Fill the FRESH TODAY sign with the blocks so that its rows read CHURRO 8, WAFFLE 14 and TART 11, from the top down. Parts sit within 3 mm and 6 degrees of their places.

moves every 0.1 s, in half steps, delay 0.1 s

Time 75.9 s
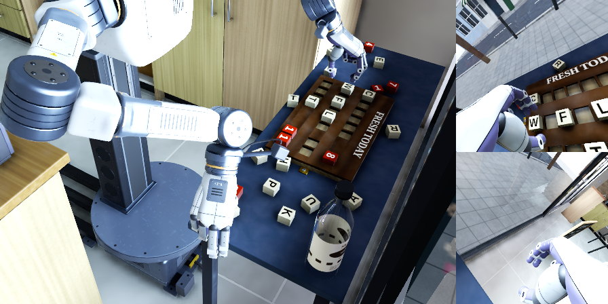C544 R501683383500600499481499402042t515518624i524575626m506575625r490541566l479539560e434600383 L585683525500600500402500520042t515482624i524425625m506425625r490459566l479462559e551620612

R479500491500504500500 L499500480500504502500 B500500510
R477500489500506500500 L499500476500506500500 B500500512
R473500489500506500500 L500500472500506500500 B500500513
R469500486500506500500 L500500470500506500500 B500500515
R466500486500506500500 L500500466500506500500 B500500516
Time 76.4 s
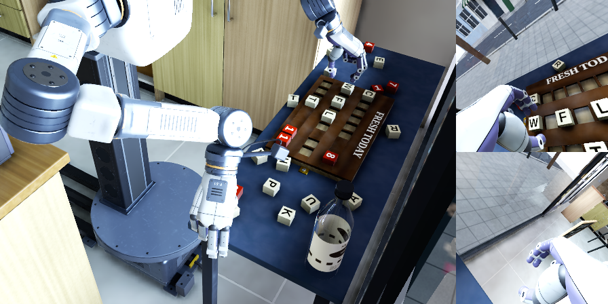C544 R501683383500600499481499402042t515518624i524575626m506575625r490541566l479539560e434601382 L585683524500600500402500521042t515482624i524425625m506425625r490459566l479462559e551620612

R464500483500506500500 L501500464500506500500 B500500518
R464500483500508500500 L501500460500508500500 B500500519
R460500483500508500500 L501500458500508500500 B500500520
R458500483500510500500 L500500456500510500500 B500500521
R454500480500510500500 L498500453500510500500 B500500522
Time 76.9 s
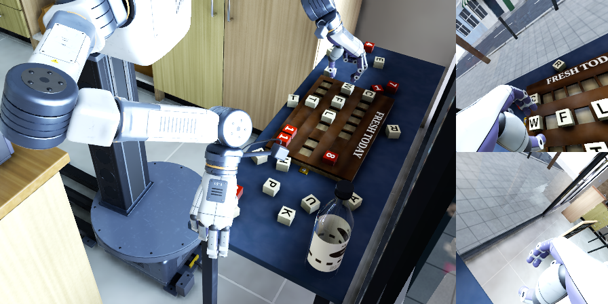C544 R501683383501600499481499402042t515518624i524575626m506575625r490541566l479539560e434603381 L585683524500600500402500520042t515482624i524425625m506425625r490459566l479462559e549622612

R452500478500510500500 L498500451500510500500 B500500524
R450500480500510500500 L500500450500510500500e521502460 B500500524
R450500480500510500500 L500500450500510500500e521500460 B500500525
R450500478500510500500 L501500448500510500500e521502460 B500500525
R448502477500510500500 L499502447500510500500e521504458 B500500526
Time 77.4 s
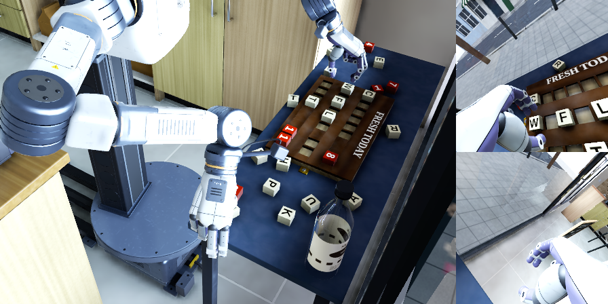C544 R501682383501600499481499402042t515518624i524575626m506575625r490541566l479539560e432605380 L585683525500600500402500521042t515482624i524425625m506425625r490459566l479462559e547623612

R448500477500510500500 L499500445500510500500e521502458 B500500526
R448500477500510500500 L499498445500510500500e522500456 B500500526
R448500477500510500500 L501498446500510500500 B500500525
R448500477500510500500 L501500446500510500500 B500500526
R448500477500510500500 L501500448500510500500 B500500526
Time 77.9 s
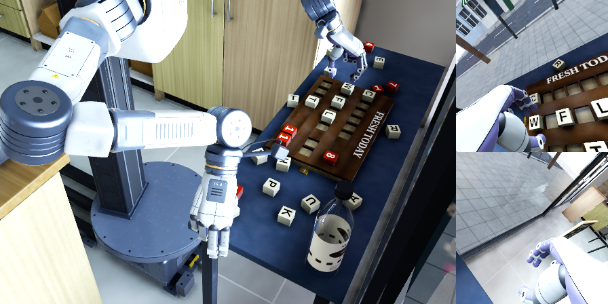C544 R501683383501600499481500402042t515518624i524575626m506575625r490541566l479539560e430610381 L585683525500600501402500520042t515482624i524425625m506425625r490459566l479462559e545624611

R448500477500512500500 L499500447498510500500 B500500526
R450500480500510500500 L499500447498510500500 B500500525
R452500480500510500500 L500500450500510500500 B500500524
R454500480500510502500e446526513 L500500452500510500500 B500500523
R454502480500510500500 L500500454500510498500 B500500522
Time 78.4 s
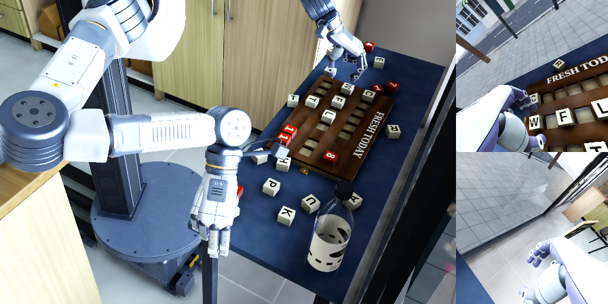C544 R501682383501600500482500402042t515518624i524575626m506575625r490541566l479539560e428616383 L585683525500600500402500520042t515482624i524425625m506425625r490459566l479462559e541625611

R456500480500508500500 L500500456500510498500e514498468 B500500522
R458500481500508500500 L499500458500508500500e514496468 B500500521
R462500483500508500500 L501500460500508500500 B500500520
R466500484500508500500 L501500462500508500500 B500500518
R466500486500506500500 L500500466500506500500 B500500517
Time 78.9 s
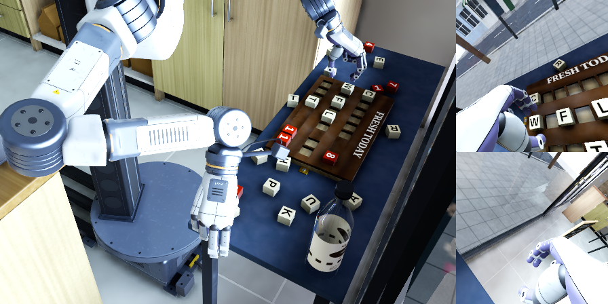C544 R501682383501600500482500402042t515518624i524575626m506575625r490541566l479539560e426622386 L585683525500600500402500520042t515482624i524425625m506425625r490459566l479462559e538625610

R469500486500506500500 L500500468500506500500 B500500515
R473500489500506500500 L500500472500506500500 B500500513
R477500489e474512511 L499500474 B500500512
R479500491500504500500e476514511 L501500478500504500500 B500500510
R483500492500504500500 L500500482 B500500509
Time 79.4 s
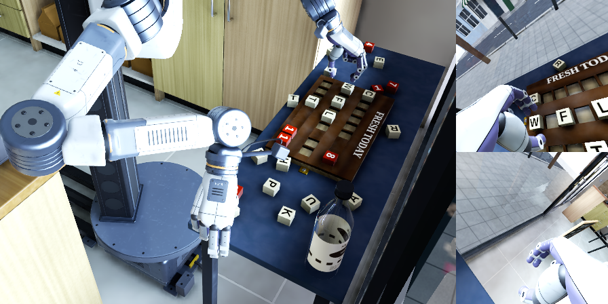C544 R501683383501600500482500402042t515518624i524575626m506575625r490541566l479539560e425625388 L585683525500600500402500520042t515482624i524425625m506425625r490459566l479462559e536626610

R487500494 L500500486500502500500 B500500507
R491502495500502500500 L499500490500502500500 B500500505
R492500497 B500500503
L500500498
hold
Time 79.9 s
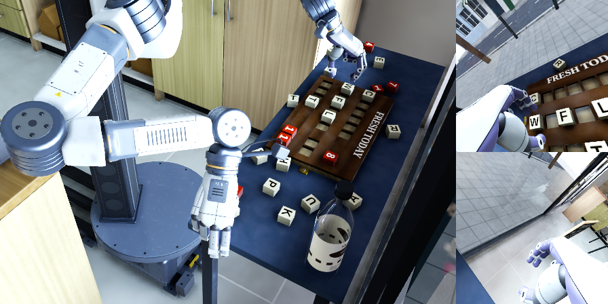C544 R501683383501600500482500402042t515518624i524575626m506575625r490541566l479539560e425626389 L585683525500600501402500520042t515482624i524425625m506425625r490459566l479462559e535626609

hold
R501502508500506500500t500501501i500498500m500499500 L508500503t500499500
R503502523500514500500t500507499i500495499m500497499r500500498l500500499e528484487 L519502506
R506506547500530500500t500502500i500498500m500498500r500500499l500501500e564466476 L545506512500502500500
R509512572502548500500i500501500l500500501e601450468 L568512519
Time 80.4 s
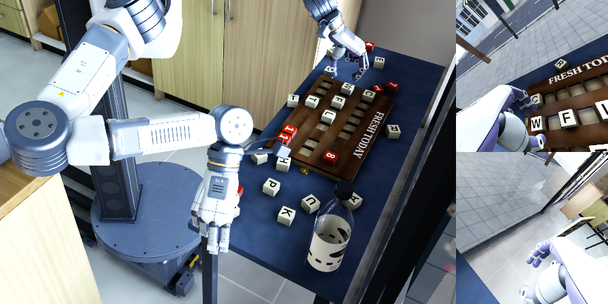C544 R501683386501600500475500403036t515522624i524572625m506573625r490541566l479539559e427625389 L587683526500600501402500520042t515482624i524425625m506425625r490459566l479462559e535626609

R512520596502564502500i500502500r500500501l500500501e643446470 L592520524500504500500
R515526609502572502500e660450480 L601528527498504500500
R513536606500570502500e656460495 L599536527498504500500
R509544590500560502500e630476508 L584542523
R504540563502542502500 L556538517500502498500
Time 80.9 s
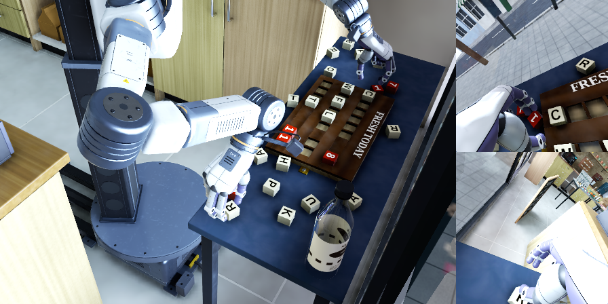C544 R504689409501600499429500429038t515520624i524573625m506573625r490541566l479539560e459613383 L610690531499600500403499523042t515482624i524425625m506425625r490459566l479462559e536628604

R503530537504526500500 L533530510500502498500
R500516516502512500500 L514516504
R499508506
hold
R500500500502500500500
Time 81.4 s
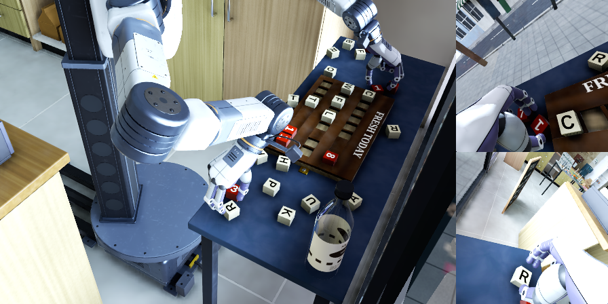C544 R505695416500600499419499442038t515520624i524573625m506573625r490541566l479539560e472612384 L616695533500600500403500524042t515482624i524425625m506425625r490459566l479462559e537631599

hold
hold
L500502500
L502506500
L502510500
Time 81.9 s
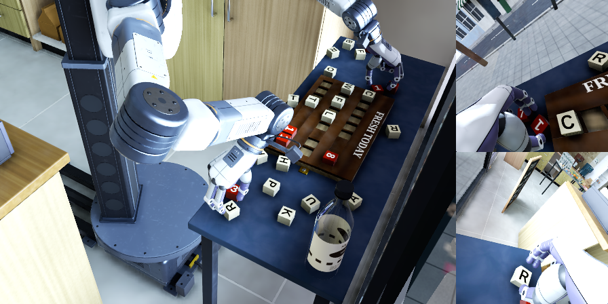C544 R505695416500600500419500442038t515520624i524573625m506573625r490541566l479539560e472612384 L616695533500600500403500524042t515482624i524425625m506425625r490459566l479462559e537631599

L500512500
L500514500
L500514498
L500514498
L500510498
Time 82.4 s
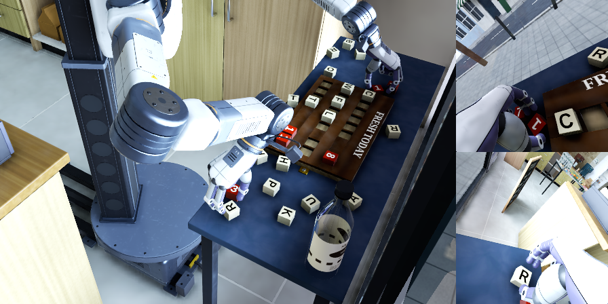C544 R505695416500600500419500442038t515520624i524573625m506573625r490541566l479539560e472612384 L617698533500600500403500524042t515482624i524425625m506425625r490459566l479462559e536633599

L500508500
L500506502
hold
hold
L500500500
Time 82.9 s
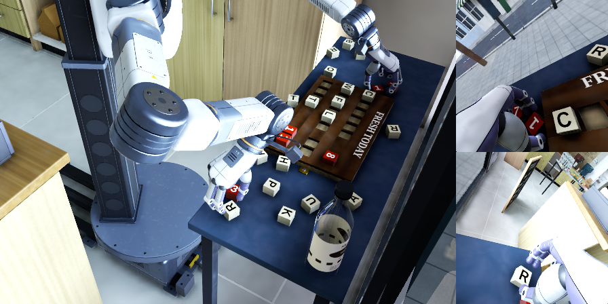C544 R505695416500600500419500442038t515520624i524573625m506573625r490541566l479539560e472612384 L616700533500600500403500524042t515482624i524425625m506425625r490459566l479462559e536634598

hold
Lt500495500i500507500m500505500
Li500510500
Lt500495500i500505500m500505500
Lt499496500i500504500m500505500
Lt500499500i500501500m501500500
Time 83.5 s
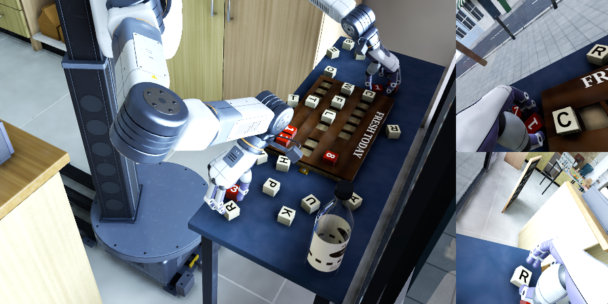C544 R505695416500600500419500442038t515520624i524573625m506573625r490541566l479539560e472612384 L616700533500600500403500524031t515477625i524432626m506430625r490459566l479462559e536634598

Lt501492498i499506499m500502499r500500499l500499499
Lt502485496i499509498m500505498r500500497l501499498
Lt502481495i498511497m500508497l501499497
L500496500i498512497r500500497
L500484500t502482495i498514496m500508497r500500497l501500498
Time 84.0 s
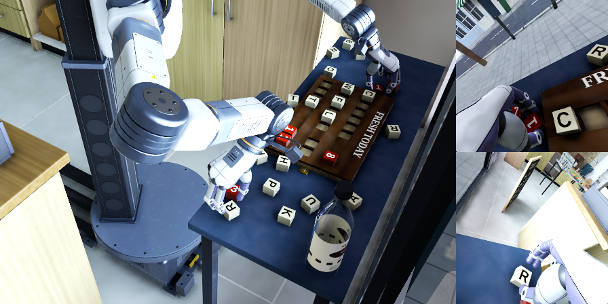C544 R505695416500600500419500442038t515520624i524573625m506573625r490541566l479539560e472612384 L616700533500600500403500524026t515474624i524432626m506433624r490459563l479460557e536634598

L500468500l500500498
L498450498500502500500t503482495m499507498r500500497l500500498e503472510
Re498504500 L493440491500508500500i499512496l500500498e502464514
L481446477500520498500e502470514
L465460461502536498500t503483496i498511497m500506498r500499497l500499498e500480514
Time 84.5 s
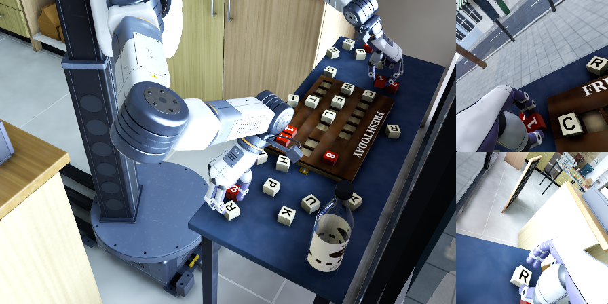C544 R505695417500600500419500442038t515520624i524573625m506573625r490541566l479539560e472612384 L616689532500600500404500528025t514474624i524433625m506434624r490460559l479460554e537629600

L445478443502554496500t503484496m500505498e498490514
L432490429502566496500
L425500422500574496500i499511497r500499499l500499499
L424500418500578496500
L422500418499580496500
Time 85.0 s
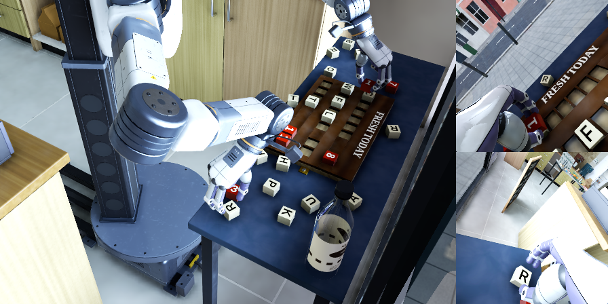C544 R505695416500600500419500442038t515520624i524573625m506573625r490541566l479539560e472612384 L600686517504600501430502571026t515475624i524433625m506434624r490458557l478459551e537627602

L420500415499580496500
L422502418499580496500t503485496r499499499
L424502418499580496500e504520450
L422502418497580496500e506520440
L424502418497578496500m500504499
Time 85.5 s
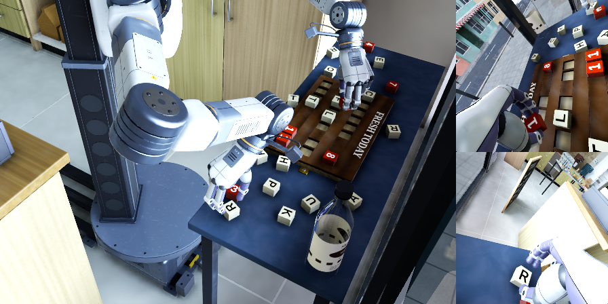C544 R505695416500600500419500442038t515520624i524573625m506573625r490541566l479539560e472612384 L581686496507600496492504600026t515475624i524433625m506434624r490457556l478458551e538632594

L423508420495580495500
L425512420494578497500
L432518429496570498500e493512410
L445516441496558498500e496492419
L467512462496538498500e497490443
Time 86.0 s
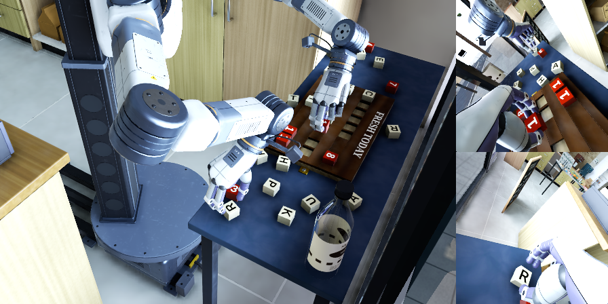C544 R505695416500600500419500442038t515520624i524573625m506573625r490541566l479539560e472612384 L562688477505599488553507584026t515475624i524433625m506434624r489457556l478458551e537637574

L481508477498522500500
L493504493
L496502498500504500500
hold
L500500500500500500500
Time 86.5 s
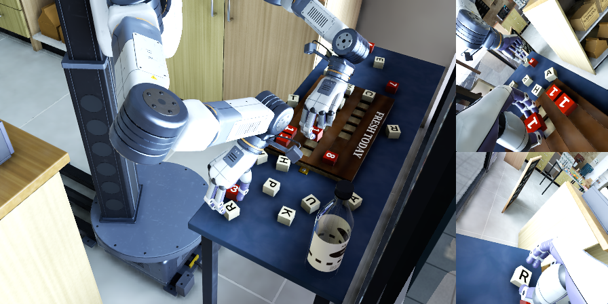C544 R505695416500600500419500442038t515520624i524573625m506573625r490541566l479539560e472612384 L558690472503599486565508575026t515475624i524433625m506434624r489457556l478458551e536636565

Lt504486496
R500502500 L500504502500496500500
R500504500 L500508502498494500500
R500506500 L498512502498492502500t502485496
R502506500 L498512502498490502500t502483496m499505498
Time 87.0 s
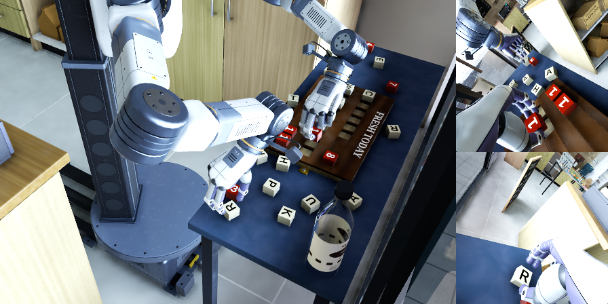C544 R505695416500600500419500442038t515520624i524573625m506573625r490541566l479539560e472612384 L558691472504599486563509577026t516475624i524433625m506434624r489457556l478458551e536637566

R502508498 L498512502498490502500
R500508498 L498512504498492500500
R498508500 L500512502500494500500
R500510500 L498512500
R500510500 L500512502
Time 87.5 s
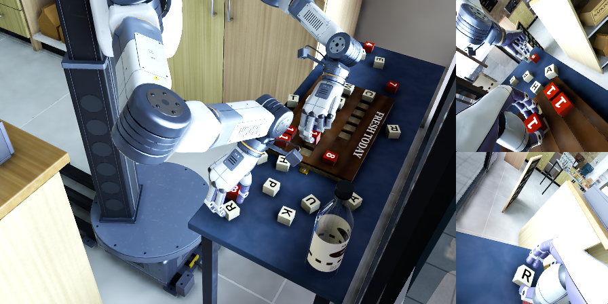C544 R505697416500600500419500442038t515520624i524573625m506573625r490541566l479539560e473613385 L558694473504599485557510581026t516475624i524433625m506435624r489457556l478458551e536639569

R500510500 L497508506t502485496
R500508500 L499502508502500500500
R500506500 L500502502512500503500
R500506500 L502506496519500506500
L503510492520500504500
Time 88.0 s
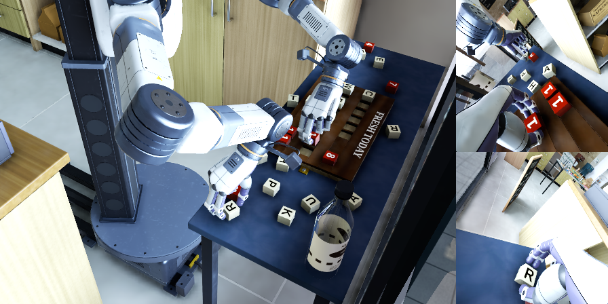C544 R505699416500600500419500442038t515520624i524573625m506573625r490541566l479539560e474613385 L557695473502599489557507582026t515474624i524433625m506434624r489457556l478458551e536639569

R500504500 L503510494516500504500
L502506496
hold
Lt504484497i498512497
hold
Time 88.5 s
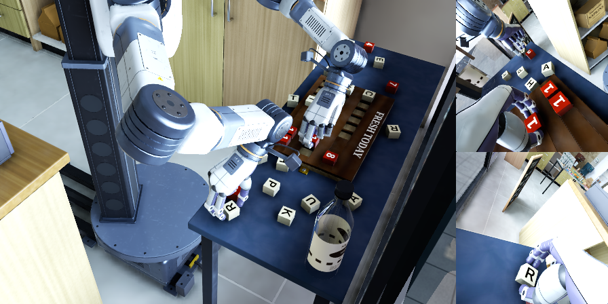C544 R505700416500600500419500442038t515520624i524573625m506573625r490541566l479539560e474613385 L558697473500600498557501582026t515475624i524433625m506434624r489457556l478458551e535637561

hold
Rt500504500i500496500m500495500 Lt502491498i499506498m500503499
L500502500t500499500i500501500m500501500
Rt500504500i500496500m500495500 Lt500502500i500498500m500498500
Rt500503500i500496500m500496500 Lt500504500i500496500m500496500
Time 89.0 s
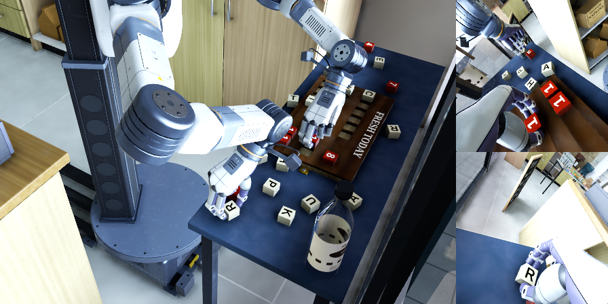C544 R505700416500600500419500442031t515524624i524570625m506569625r490541566l479539560e474613385 L558697473500600498557501582028t515476625i524432626m506434625r489457556l478458551e535637561

Rt500503500i500496500 Lt500504500i500496500m500496500
Rt500502500i500499500m500499500l500500499
Rt501510498i499497499m500496498r500500498l500500498 Lt500504500
Rt501517495i499493498m499492497r500500497l501500497
Rt501518495i499492498m499491497r500500497
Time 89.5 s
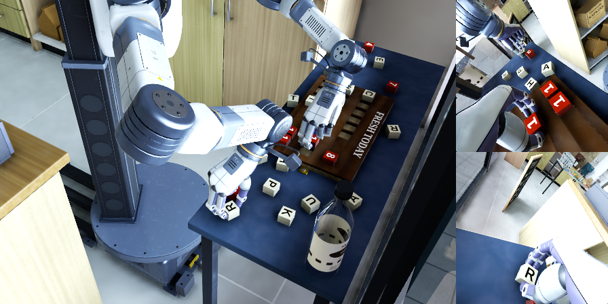C544 R505700416500600500419500442027t515526624i523568625m507567625r490541565l478539559e474613385 L558697473500600498557501582035t515479624i524428626m506429625r489457556l478458551e535637561

Rt501519495i499490498m499490497r500500497l501501497 Lt500503500
R500492500t501518495r500500497 L500496500
R500480500r500500497l500500498 L500486500
R502462502t501516496i499492498m500491497r500500497l500500498 L502470502t501500500i500498500m500499500r500501501l500501501
R503446504500496500500t501515496m500492497l500500498 L501458504t500498500m500498500r500501502l500500503e511472511
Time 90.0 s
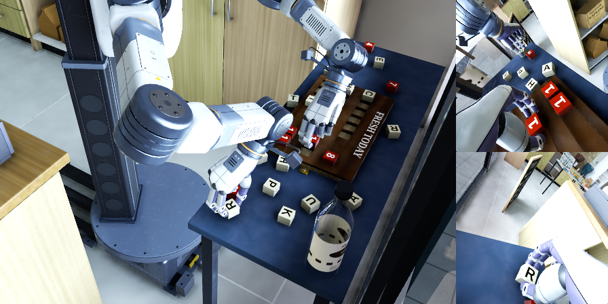C544 R505697416500600500419500442026t515526624i523567625m506566625r490540561l479540555e473613385 L558695473500600498557501582038t515482624i524428626m506429625r489457556l478458551e535637561

R513440512500484500500t501514496i499493498r500501497l500501498 L504454517i500499500r500502506l500501503
R527448524500466500500t500513497m500493497l500501498 L512460536r500501504l501502506
R545464542500446502500i500494498 L519474561502498500500m501499501r501502504
R565482559500426504500r499501498l500501499 L528488584r501502503l500500503
R580494573500412504500l500501499e612484542 L531498603r500501503l501500502
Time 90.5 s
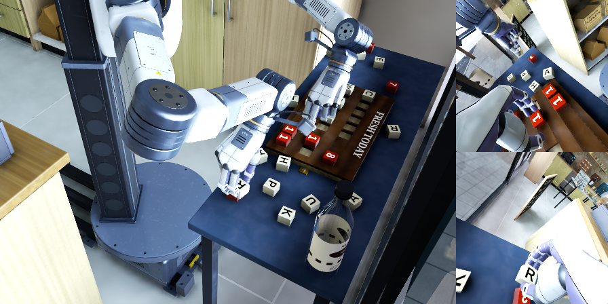C544 R512685422499600500437500422026t515526624i524566625m506566625r490541557l478541552e476611385 L560686481501600499557501583038t515480624i524426626m506427625r490460562l478461558e538632569

R585500577498410504500t501514497m500493498r500501499e615480551 L534502613500498502500e503496591
R587500579498412504500t501515497r500501499e606478556 L534500613r500499502
R585500579498416504500t501515496 L536498613500498500500l500500501
R587502579498420502500 L534502613502498500500
R587502579498428502500t501513497i499494499 L534502615
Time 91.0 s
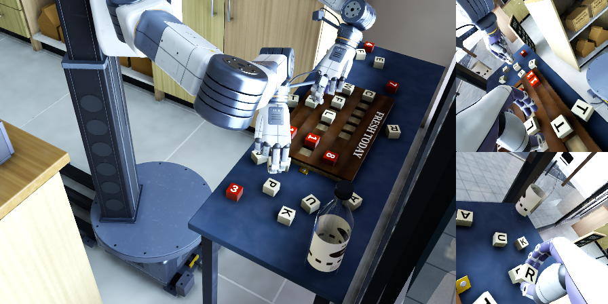C544 R533685441496600496508497400026t515526624i524567625m507567625r490543556l478542551e502606397 L569686509500600499555501583038t515480624i524426626m507427626r490460565l479461559e538631590

R587500579498434502500 L534500613502498500500
R587500579498438500500t501512497 L534502613
R587498579496442500500 L534508613500498500500e483496558
R585500577496448500500i499495499m500494498e549484561 L534520613500498500500e484498550
R585500577496454500500t501511498 L535528607502498500500e485504536
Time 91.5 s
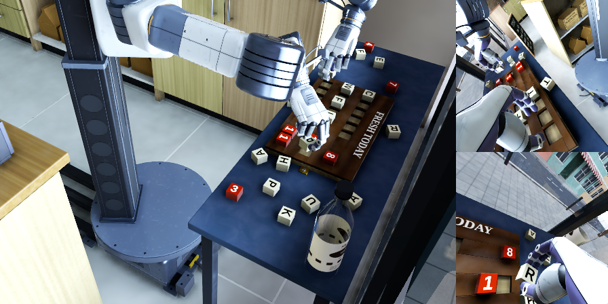C544 R555685460498600491559494419026t515526624i524567625m507567625r490543556l478542551e518604412 L578687537500600499554501584038t515480624i524426626m507427626r490460565l479461560e534631607

R585500577498458500500 L531532593502498500500e487508525
R587504577498464498500 L521532571e492508515
R585510577498468498500t501510498i500496499 L512526548
R579514574496476498500m499495498 L507518525
R570516565496482498500t501509498
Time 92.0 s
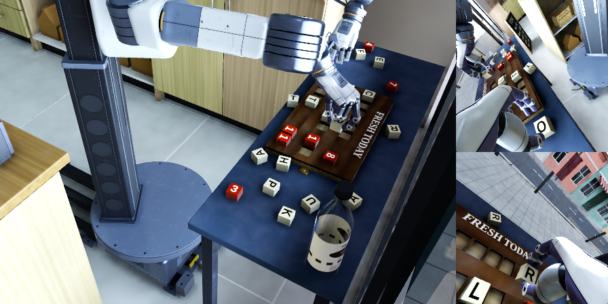C544 R576687479501599488582492443026t515526625i524567625m507567625r490543556l478542551e529602428 L584694556500600500553500585038t515480624i524426626m507427626r490460565l479461560e531633614

R556518549498488498500
R534516531
R518510516500498500500t500509498
hold
L500500500
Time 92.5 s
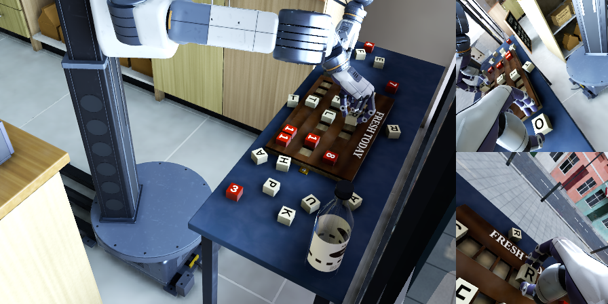C544 R587690489503599486586491450027t515525625i524567625m506566625r490543556l478542551e535606440 L584695556500600500553500585038t515480624i524426626m507427626r490460565l479461560e531633614

R500500498500500498500
hold
hold
hold
R498504500500498500500 L500502500
R498508500 L500506500
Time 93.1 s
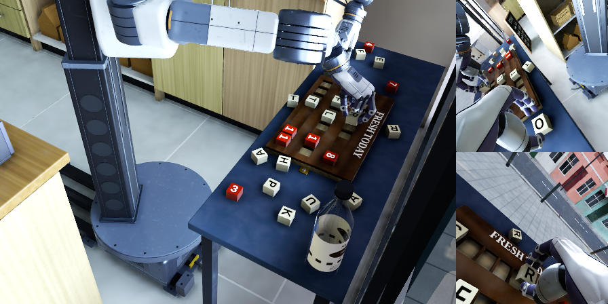C544 R587690489504599486586490450027t515525625i524567625m506566625r490543556l478542551e535606440 L584695557500600500553500585038t515480624i524426626m507427626r490460565l479461560e531633614

R498512498500498500500 L500508500500502500500
R500512498500498500500 L500508498
R500514498500496500500 L500508498500502500500
R500512500 L500508500
R500512500 L500510502
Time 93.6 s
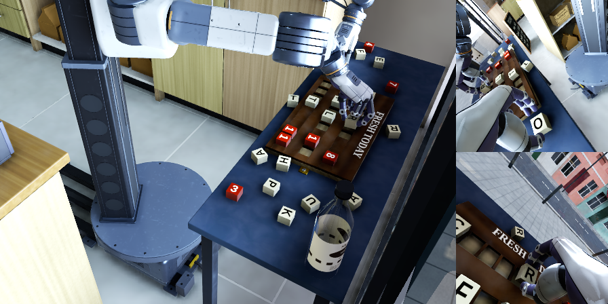C544 R587693488504599486587490452027t515525625i524567625m506566625r490543556l478542551e535607440 L584697556500600500554500584038t515480624i524426626m507427626r490460565l479461560e531634613

R500510502 L500510500
R499508506 L500510500
R499504508502500500500 L500508500
R500504504510500503500 L500508500
R500506496518500504500 L500506500
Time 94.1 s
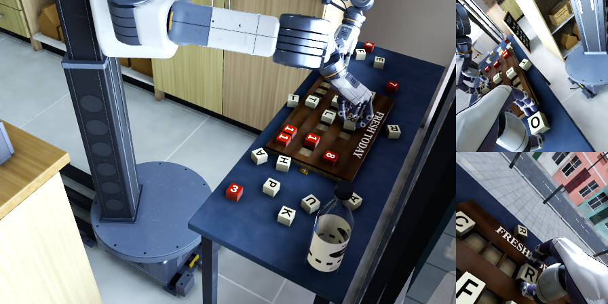C544 R587695490504599487587491452027t515525625i524567625m506566625r490543556l478542551e535608440 L584699556500600500554500584038t515480624i524426626m507427625r490460565l479461560e531635612

R501508490520500504500 L500506500
R501510490516500504500
R503508494510500503500 L500506500m499498500
hold
Rt500510498i499496499
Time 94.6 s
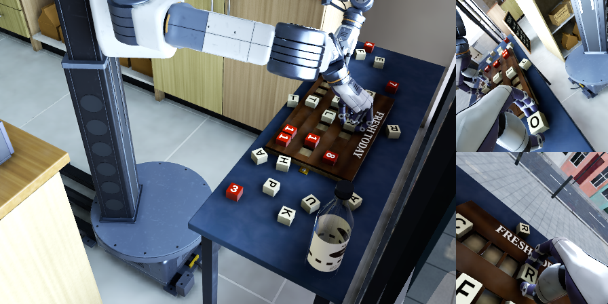C544 R587697489500600500588500452027t515525624i524567625m506566625r490543556l478542551e533610434 L584699556500600500554500584037t515480624i524426626m506428625r490460565l479461560e531635612

Rt500511497 Lm500497501
hold
Rt500508498i500497499m500497499 Lt500495500i500507500m500503501
Rt500502500i500499500m500499500
Rt500499500i500501500m500501500 Lt500495500i500506499m500504500
Rt500497500i500504500m500503500 Lt500496500m500504500
Rt500495500i500506500m500506500r500500501 Lt500496499i499504499m500502499
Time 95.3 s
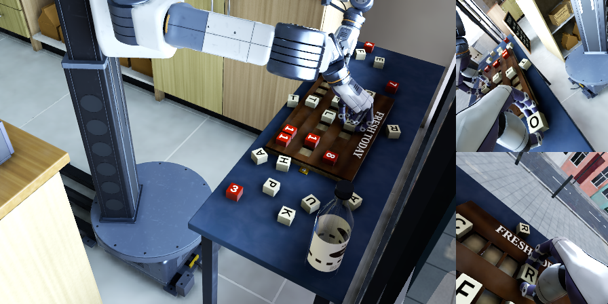C544 R587697488500600500588500452028t515524624i524568625m506567625r490543556l478542551e533610434 L584700556500600500554500584029t515476624i524432626m506431625r490460565l479461560e531635612

Rr500497503l500499501 Lt501489497i499507498m500505498r500499498l500500498
Rt500498500r500498506l501498505 Lt502482495i498511498m500508497r500500497l501500497
Rr500499504l500499504 Lt502481494i499511497
R500498500r500500506l501499506 L500498502t502481495m500509497r500500497l501499497
R500490500 L500486500i499511497r500500497
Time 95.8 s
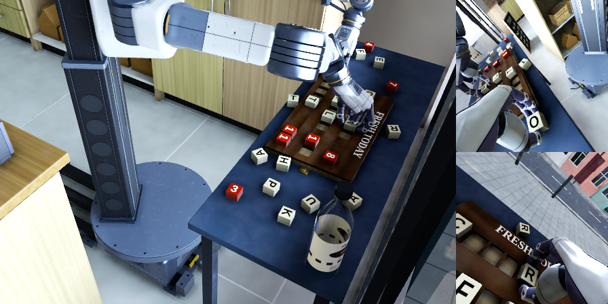C544 R587697488500600500588500452038t515520624i524573625m506573625r490540561l478540555e533610434 L584700556500600500554500584025t515474624i524434626m506433624r491460563l479461557e531635612

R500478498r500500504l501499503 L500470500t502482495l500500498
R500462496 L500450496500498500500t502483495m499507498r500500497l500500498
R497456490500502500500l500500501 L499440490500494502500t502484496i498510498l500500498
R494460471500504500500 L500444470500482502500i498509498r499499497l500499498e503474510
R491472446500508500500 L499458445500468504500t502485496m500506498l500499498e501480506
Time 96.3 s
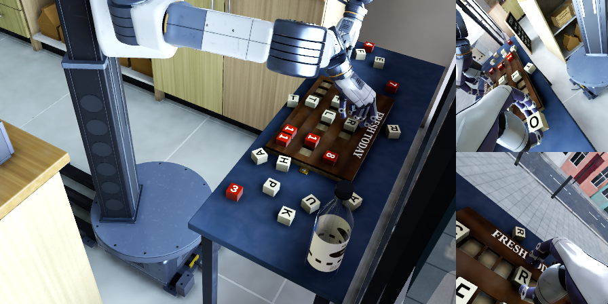C544 R587690488501600500587500451039t515520624i524573625m506573625r490540566l479539559e532606432 L584691556500600500553500585025t515474624i524434626m506433625r491460559l479460554e531632614

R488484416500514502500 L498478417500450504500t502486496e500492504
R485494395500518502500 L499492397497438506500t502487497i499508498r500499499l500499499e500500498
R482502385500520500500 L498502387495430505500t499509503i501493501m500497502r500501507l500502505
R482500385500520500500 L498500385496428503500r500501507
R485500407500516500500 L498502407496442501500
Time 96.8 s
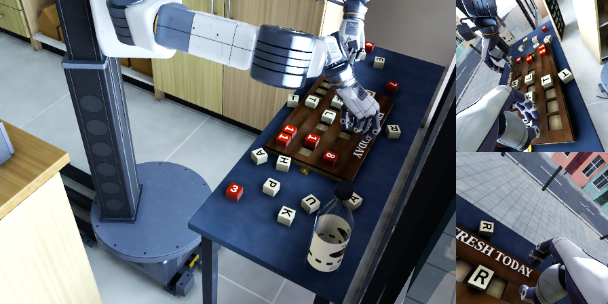C544 R583687467500600500581500441039t515520624i524573625m506573625r490540566l479539559e523603417 L584686535496600498512502599009t516463622i523440624m506438623r490459558l478459553e532630614

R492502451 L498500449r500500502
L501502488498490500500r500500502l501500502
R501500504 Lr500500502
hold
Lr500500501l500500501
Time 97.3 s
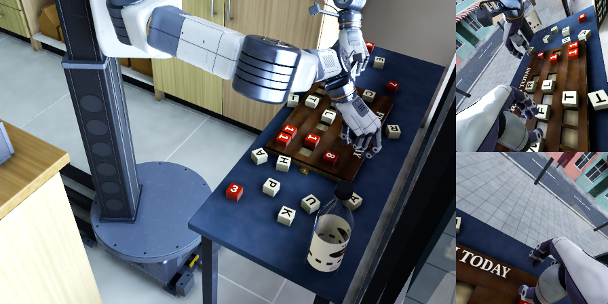C544 R581687455500600500577500436039t515520624i524573625m506573625r490540566l479539559e517603410 L583686523496600495486504599023t515472624i524434625m506435625r490460565l479461558e533629612

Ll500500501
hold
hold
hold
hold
